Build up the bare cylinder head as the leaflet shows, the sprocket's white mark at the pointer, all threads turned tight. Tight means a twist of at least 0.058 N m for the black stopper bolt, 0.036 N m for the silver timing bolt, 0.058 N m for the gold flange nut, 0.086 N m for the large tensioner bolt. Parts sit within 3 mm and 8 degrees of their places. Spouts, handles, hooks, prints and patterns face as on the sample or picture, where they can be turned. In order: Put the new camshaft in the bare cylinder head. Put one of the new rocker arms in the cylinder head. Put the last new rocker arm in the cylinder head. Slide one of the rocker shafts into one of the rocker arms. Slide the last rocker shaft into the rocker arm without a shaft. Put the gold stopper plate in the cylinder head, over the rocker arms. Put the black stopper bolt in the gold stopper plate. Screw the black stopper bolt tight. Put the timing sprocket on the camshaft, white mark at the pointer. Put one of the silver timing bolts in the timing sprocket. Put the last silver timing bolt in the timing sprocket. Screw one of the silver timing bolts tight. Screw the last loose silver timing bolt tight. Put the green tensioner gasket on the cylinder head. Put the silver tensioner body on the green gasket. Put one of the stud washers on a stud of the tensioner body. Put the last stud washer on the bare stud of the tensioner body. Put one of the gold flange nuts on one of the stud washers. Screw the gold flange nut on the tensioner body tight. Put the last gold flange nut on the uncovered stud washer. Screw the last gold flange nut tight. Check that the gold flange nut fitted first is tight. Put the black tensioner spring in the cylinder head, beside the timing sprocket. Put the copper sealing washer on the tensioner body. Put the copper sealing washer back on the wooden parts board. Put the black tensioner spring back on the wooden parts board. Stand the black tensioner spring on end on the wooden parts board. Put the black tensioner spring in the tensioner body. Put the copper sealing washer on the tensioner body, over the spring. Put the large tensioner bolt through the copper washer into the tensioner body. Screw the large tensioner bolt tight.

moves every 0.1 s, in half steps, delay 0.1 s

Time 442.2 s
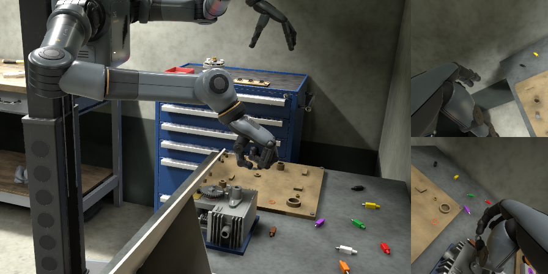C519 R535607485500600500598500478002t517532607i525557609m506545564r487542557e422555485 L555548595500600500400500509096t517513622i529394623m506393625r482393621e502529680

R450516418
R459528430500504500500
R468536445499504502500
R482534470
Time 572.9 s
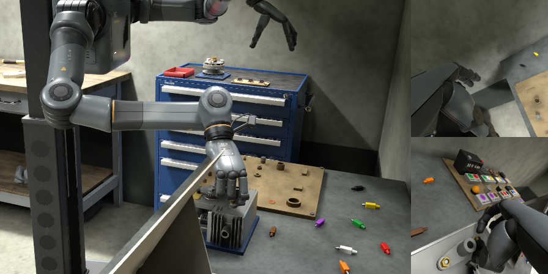C519 R522618465503600496531495405003t517532607i525560609m506544565r487541558e424575496 L556549596500600500400500509096t517513622i529394623m506393625r482393621e502528680

R501498498501388498500t500501500m500500503r500499502
R503500500500390500500t500501500m500500506r500499505
R504500501501400498500m500500506r500499506
R503498500501416498500m500500506r500500506
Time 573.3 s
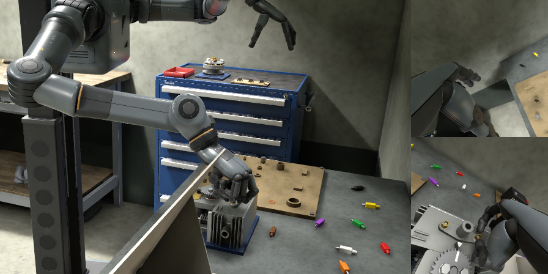C519 R522618465504600499590496457003t517532607i525560609m506543569r487540561e410561488 L555548595500600500400500509096t517513622i529394623m506393625r482393621e502528680

R501496498501426498500m500500505r500500504
R502496497500430500500t500505500i499495500
R502498497500430500500r500500501
R503500500501430498500i499495500
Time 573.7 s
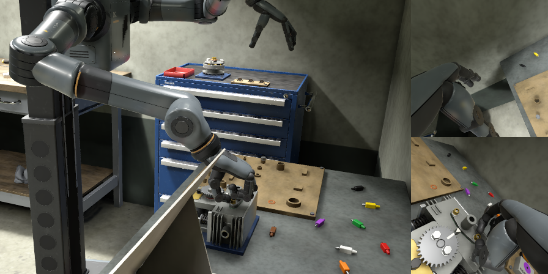C519 R523618465504600502599496511000t517535607i525558609m506543575r487540566e413549484 L555548596500600500400500509096t517513622i529394623m506393625r482393621e502528680

R502502504501448498500t500500501i500500499
Rt501501499i500497498m500500499
Rt501504497i500496498m500500497r500500498
Rt501505497i499495498r500500497
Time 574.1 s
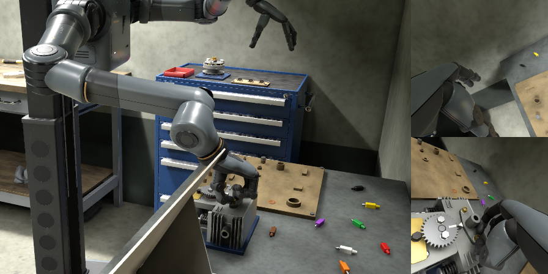C519 R523618465504600504592495539000t517535608i525557608m506543574r487540566e420553485 L555548595500600500400500509096t517513622i529394623m506393625r482393621e502528680

R500502500500502500500m500500497r500500497
R498502499500504500500t501506497i499494497m500500497r500500497
R497502498499524502500i500493497m500500497r500500497
R497502498499552502500t502507497i500493496m500500497r500500497
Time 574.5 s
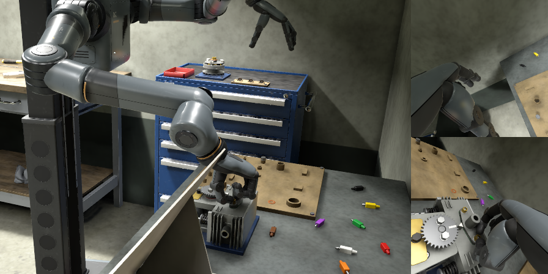C519 R523618465504600504593495536000t517535607i525556609m506543570r487540562e420553485 L555548596500600500400500509096t517513622i529394623m506393625r482393621e502528680

R497502498500568500500t502508497i500492496m500500497r500500497e459470493
R496502499501572498500m500500497e462504502
R496504502501572498500t501509496i499491495m500500497r500501498
R498504503501576498500t501509495i499490494m500501498
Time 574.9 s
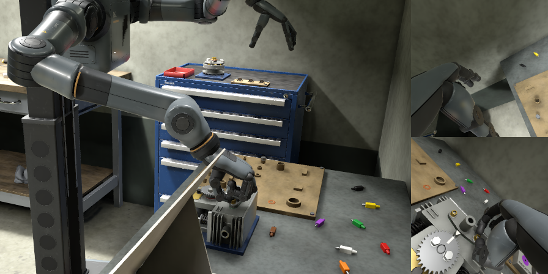C519 R523618465504600501599496488000t517535608i525557609m506544566r487540559e412549484 L555548596500600500400500509096t517513622i529394623m506393625r482393621e502528680

R496504502500586500500m500501498r500501498
R497502500500600500500
R497502500498608499500
R497502500498610499500r500501499
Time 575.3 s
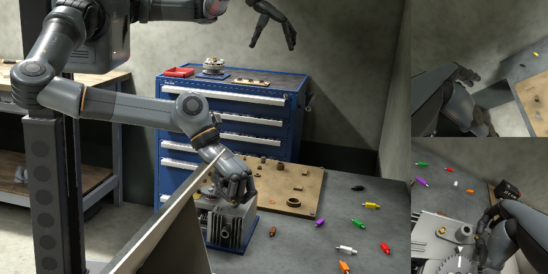C519 R522618465504600499571496429000t517535607i525556609m506545564r487541557e411563489 L555548596500600500400500509096t517513622i529394623m506393625r482393621e502528680

R497502500498610499500
R497502500500606500500t502508496i500492495
R500500500500574500500t501504499i500497499
R500498500t501500500i500501500r500499501
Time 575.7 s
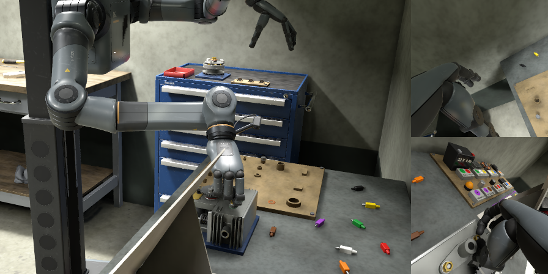C519 R521618466502600496502496400000t516535607i525555608m506545564r486542556e427577498 L555548596500600500400500509096t517513622i529394623m506393625r482393621e502528680

Rt501499500i500502500
R501496498500496500500t501498500i500503500
R502496497500464500500t501497500i500504500e465482480
R504498498500422500500
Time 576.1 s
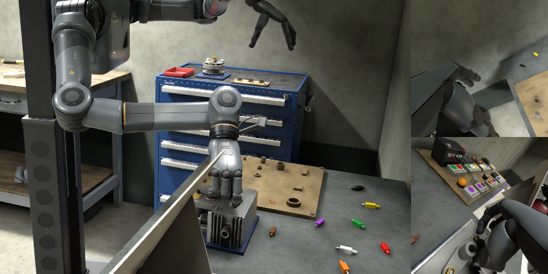C519 R521618465502600496501496400001t516533607i525558608m506545564r487541557e430578499 L555548595500600500400500509096t517513622i529394623m506393625r482393621e502528680

R501498498500396500500t501498500
R501498498500390500500e416440460
R503498500500388497500t500501500m500499504r500499504
R504498501501388498500t500501500m500499507r500499505
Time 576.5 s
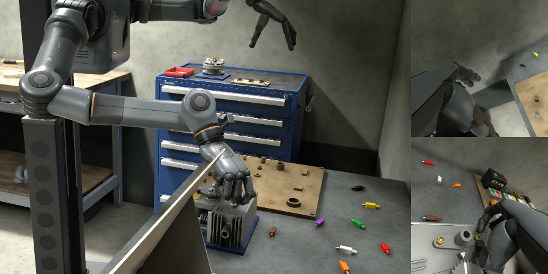C519 R522618465504600498568496427005t517531607i525560608m506544564r487541557e414569492 L555548595500600500400500509096t517513622i529394623m506393625r482393621e502528680

R504498501501402498500m500499507r500499506
R504496501501418498500m500500506r500500505
R503498500501430498500r500500504
R501496498500452497500m500501503
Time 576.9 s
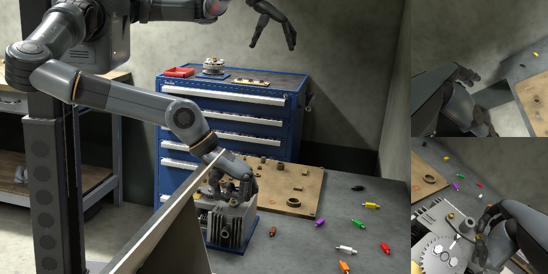C519 R523618465504600501599496486003t517532607i525560608m506543573r487540565e410552485 L555548595500600500400500509096t517513622i529394623m506393625r482393621e502528680

R501496498500478497500
R500498500r500500501
hold
R500498500500498500500t500501500
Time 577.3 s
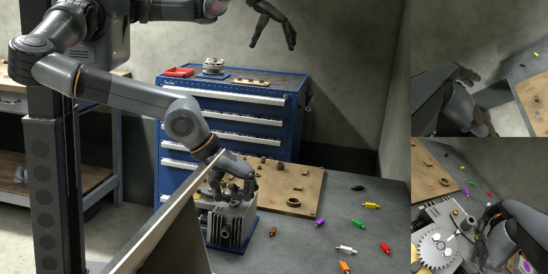C519 R523618465505600502600495502003t517532607i525560608m506544575r487540566e413548484 L555548595500600500400500509096t517513622i529394623m506393625r482393621e502528680

R500502500500478500500t501505500i500496500
R501502498500452503500
R503502500502436501500t500504500i499496500
R503502502500452500500t500500501i500501500
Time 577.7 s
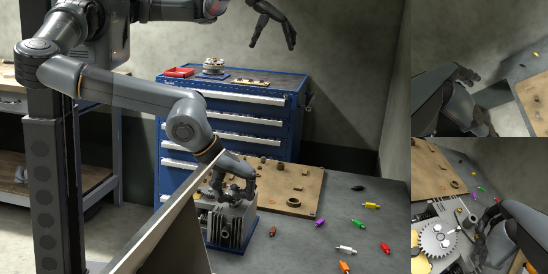C519 R523618465504600503597496525000t517536608i525558609m506544575r487540567e416550484 L555548596500600500400500509096t517513622i529394623m506393625r482393621e502528680

Rt500501499i500497499m500500499r500500499
R499502502500498500500t501506496i499495497m500500497r500500497
R499500502500504500500t501508496i499493496
R497502500500526500500t501506497i499494497m500500497r500500497
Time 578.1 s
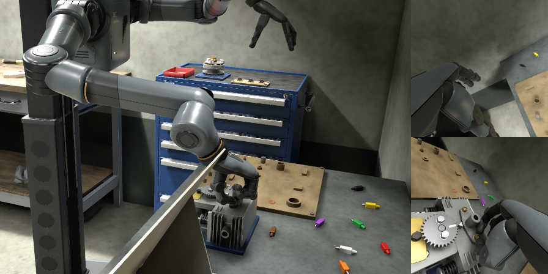C519 R523618465504600504592495538000t517535608i525557608m506544573r487540565e420553485 L555548595500600500400500509096t517513622i529394623m506393625r482393621e502528680

R497502498500554500500t502507497i500493497m500500497r500500497
R496502499500568500500t502509496i499492496m500500497r500500497e460466491
R497502500500572500500i499491495m500500497r500500497e463496501
R496502502500572500500t502510495m500500497r500500497
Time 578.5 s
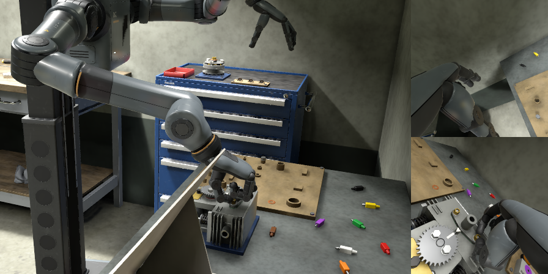C519 R523618465504600502600496501000t517536608i525557609m506544569r487540561e414549484 L555548596500600500400500509096t517513622i529394623m506393625r482393621e502528680

R498502503501572498500m500500497
R498502503501584498500m500500497r500501498
R498502503500598500500
R497502500498608499500m500501498r500501499
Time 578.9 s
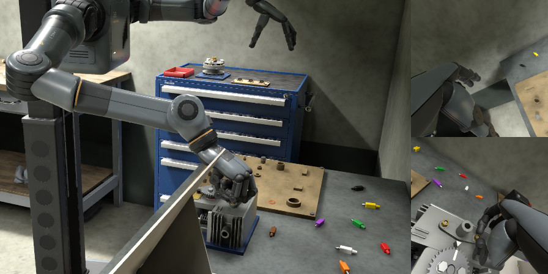C519 R522618465505600500583496445000t517536608i525557609m506544565r487541558e410557487 L555548595500600500400500509096t517513622i529394623m506393625r482393621e502528680

R497502500498610499500
R499502502498610499500r500501499
R500502500500608500500t501508496i499492496
R500500500500574500500t501504498i500497498
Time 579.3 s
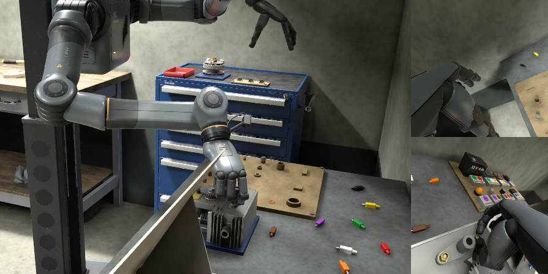C519 R521618466503600496519495402000t517535608i525556609m506545564r487542557e421573495 L555548596500600500400500509096t517513622i529394623m506393625r482393621e502528680

R501498498499530502500t501500500i500501500r500499501
Rt501499500i500502500
R501496498500496500500t502498500i500503500
R502498497500462500500t501498500i500503500e463482479
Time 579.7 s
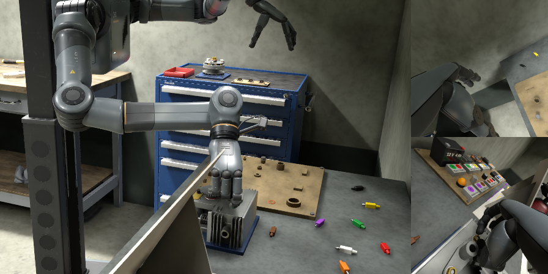C519 R521618466502600495496495400001t515534608i525557608m506545564r487541558e430577499 L555548595500600500400500509096t517513622i529394623m506393625r482393621e502528680

R504500498500420500500t501498500
R501498498500396500500t501498500
R501498498500390500500e419438462
R503498500501390498500i500501500m500499503r500500502
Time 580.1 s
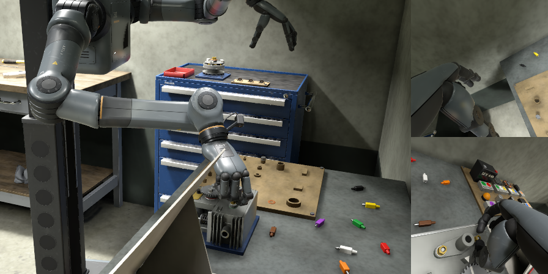C519 R522618465504600497552496415004t517532608i525560608m506545564r487541558e418571493 L555548596500600500400500509096t517513622i529394623m506393625r482393621e502529680

R504498501501390498500t500501500m500500506r500499505
R504498501500404497500t500501500m500500506r500499506
R504496498500422497500m500500506r500499506
R501498498501430498500m500499506r500500504
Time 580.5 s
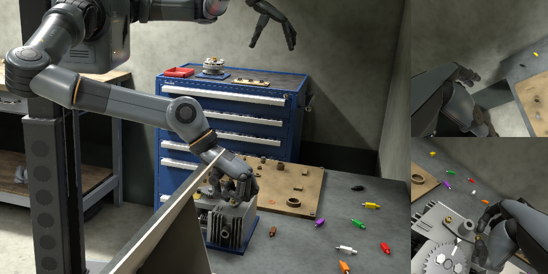C519 R523618465505600500596496473004t517532608i525560608m506545570r487540563e410555486 L555548595500600500400500509096t517513622i529394623m506393625r482393621e502528680

R502498497500430500500t500505500i499496501
R502498497500430500500
R504498501500430500500i499495500
R502500504501450498500t500503500i500500499
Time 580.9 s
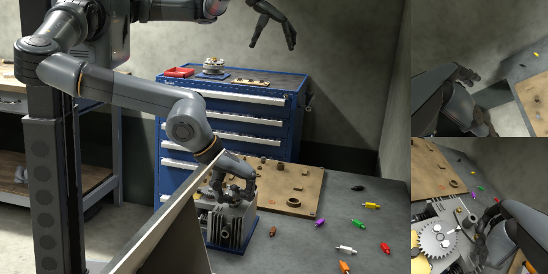C519 R523618465504600503597496523000t517536608i525558610m506544575r487540566e416549484 L555548596500600500400500509096t517513622i529394623m506393625r482393621e502528680

R499502504501478498500t501501499i500497498m500500499
R499502502t502504497i500496497m500500497r500500498
Rt502505497i500494498r500500497
R499502502499502502500m500500497
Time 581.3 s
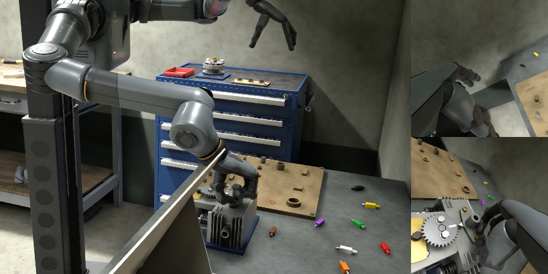C519 R523618465504600504592494539000t517535608i525557608m506544573r487540565e420552485 L555548595500600500400500509096t517513622i529394623m506393625r482393621e502528680

R499502502499504502500t501507497m500500497r500500497
R498502499502524501500t502508496i500493497m500500497r500500497
R497502498502550501500m500500497r500500497
R497504498500564500500e459468493
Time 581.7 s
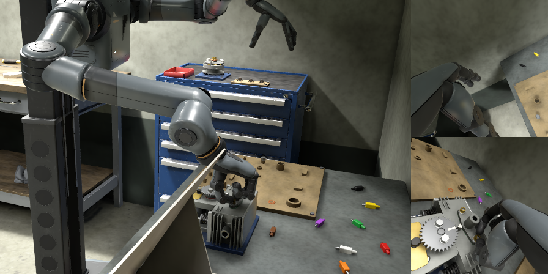C519 R523618465504600504596495527000t517535608i525557609m506544569r487540561e419551484 L555548596500600500400500509096t517513622i529394623m506393625r482393621e502528680

R496504499500568500500t502510495i499492496m500500497r500501498e461494500
R496504502500572500500
R498504503501572498500i499491495m500500497r500501498e474550516
R498504503501582498500
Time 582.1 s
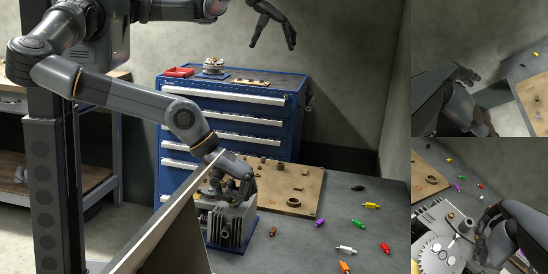C519 R523618465504600501597496477000t516535608i525557609m506544566r487541559e411549484 L555548596500600500400500509096t517513622i529394623m506393625r482393621e502529680

R496504502500596500500
R497504500498608499500t503510494m500501499r500501498
R497504500498610499500
R497504500498612499500e579560537
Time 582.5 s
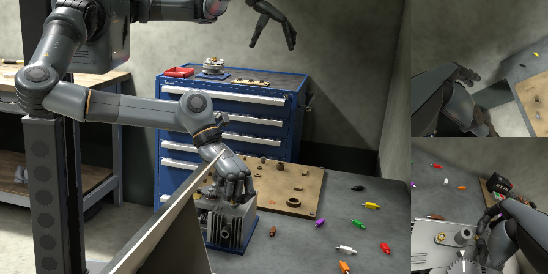C519 R522618465505600498559495419000t516535608i525556609m506545564r487542557e413566490 L555548596500600500400500509096t517513622i529394623m506393625r482393621e502528680

R497502500500610500500t503510495i499492496m500500499
R500502500500580500500t502505498i500496498
R500500500499536502500t500501500i500501500m500500501
Rt500499500m500500501
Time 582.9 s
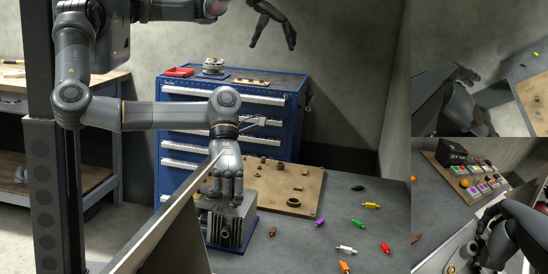C519 R521618466502600495498495400000t515535607i525556609m506545563r486543556e429576498 L555548596500600500400500509096t517513622i529394623m506393625r482393621e502528680

R500498497500500500500t501498500i500502500
R502498497500472500500t501497500i500503500
R504498498500428500500t501497500i500503500
R503498500500400500500e410450458
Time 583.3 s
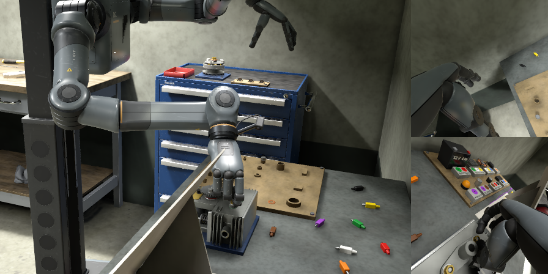C519 R522618465502600496512495401003t516532608i525559609m506545564r486543556e428576497 L555549595500600500400500509096t517513622i529394623m506393625r482393621e502528680

R501498498501392498500
R501498498501388498500t501500500i500501500m500499505r500499505
R503498500501388498500t501501500m500500506
R504498501501400498500m500500506r500499505e483410466
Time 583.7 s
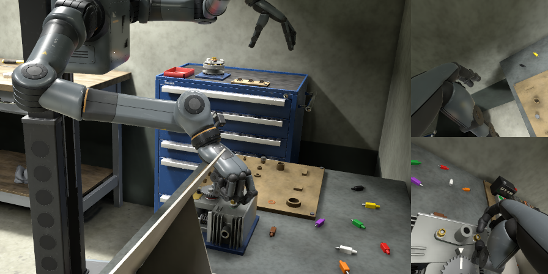C519 R522618465504600499579496439004t517531608i525560609m506544567r487542559e412564490 L555548595500600500400500509096t517513622i529394623m506393625r482393621e502528680

R504496501500416497500m500500505r500499505
R503498500501428498500m500499504r500499505
R501496498501446498500m500500503
R503494500501472498500m500500502r500500502
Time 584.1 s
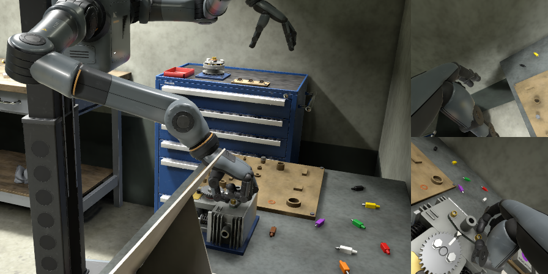C519 R523618465504600502600496495004t517532607i525561609m506544574r487540565e412548484 L555548596500600500400500509096t517513622i529394623m506393625r482393621e502529680

hold
hold
hold
R500502497500474500500t500505500i499495500
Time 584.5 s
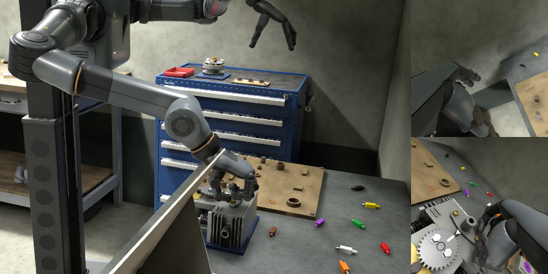C519 R523618465505600503600495502004t517532608i525561609m506544575r487540566e413546483 L555548596500600500400500509096t517513622i529394623m506393625r482393621e502529680

R500504497497444500500
R504502501498436499500i499495500
R502502504500458500500t500503500i500501500
Rt501500499i500498499
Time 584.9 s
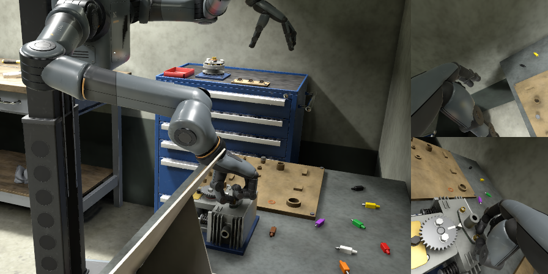C519 R523618465504600504593495536000t517535608i525557609m506544575r487540566e419551484 L555548595500600500400500509096t517513622i529394623m506393625r482393621e502529680

R499504502500500500500t502503498i500497498m500500498r500500498
R500504500500508500500t501503498m500500497r500500497
R497504498499530502500i500496499m500500497
R497504498499554502500m500500497r500500498
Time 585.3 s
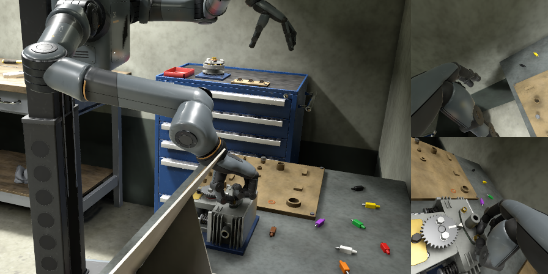C519 R523618465504600504594495534000t517535607i525557608m506544573r487541564e420552485 L555548595500600500400500509096t517513622i529394623m506393625r482393621e502529680

R496504499500566500500t501503499e461464492
R494504501500568500500i500496498m500500498r500501498e462500502
R496504502500568500500
R498504503501570498500t501505498i499495497m500500498r500501498
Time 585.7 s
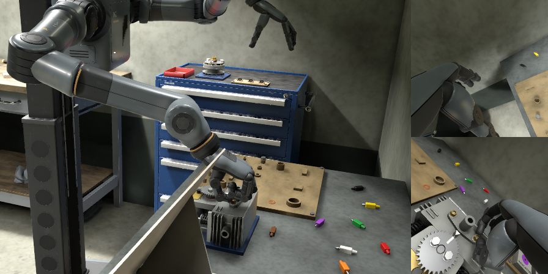C519 R523618465504600501599496488000t517536607i525556609m506544570r487541562e413547484 L555548596500600500400500509096t517513622i529394623m506393625r482393621e502528680

R498504503500580497500m500500498
R498504503498598499500t502506498i500494497m500500498r500500498
R496504502498608499500i500493496m500500498
R499504502498612499500t502507497r500500498
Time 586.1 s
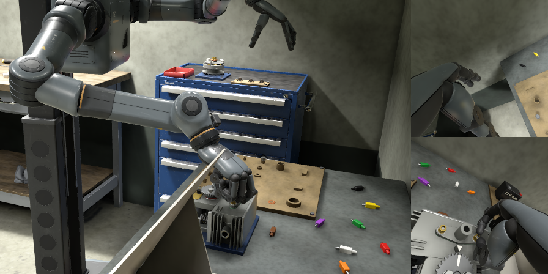C519 R522618465504600498572496431000t517536607i525556609m506544568r487542560e411561488 L555548596500600500400500509096t517513622i529394623m506393625r482393621e502528680

R499504502500610500500
R499502502500610500500i499493496m500501498r500501499e596550541
R500502500498578499500t502503499i500497499m500500499
R503500500497534500500t501500500i500501500m500500501r500500501
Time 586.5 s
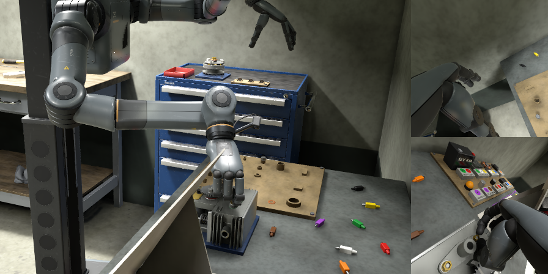C519 R521618466502600496503496400000t515536607i525555608m506545565r487542558e426575496 L555548596500600500400500509096t517513622i529394623m506393625r482393621e502528680

Rt502499500i500502500
R501498498498498499500t501498500i500503500
R502498497498466499500t501497500i500503501
R505498496498424499500
